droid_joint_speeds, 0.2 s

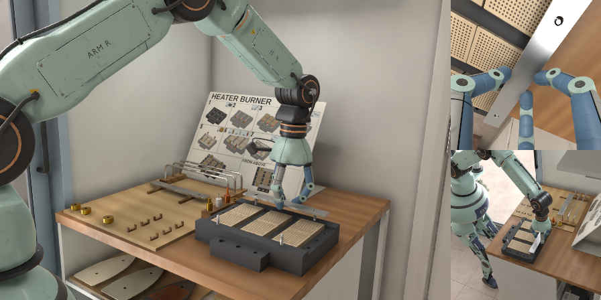R joints 14 44 76 2 57 -16, 558 -146 70, -6 1 -100, 100 2 -6, 28, tips 0 -28 147, 16 10 144, -16 10 145. Torso joints 291. Base. Camera -246 -577 405, 77 59 -24, 61 -79 2

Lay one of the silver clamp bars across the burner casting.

[0.00, 0.00, 0.01, 0.00, -0.01, 0.00, 0.91, 0.000, 0.000, 0.000, 0.000, 0.000, 0.000, 0.000, 0.000, 0.000, 0.000, 0.000, 0.000, 0.00]
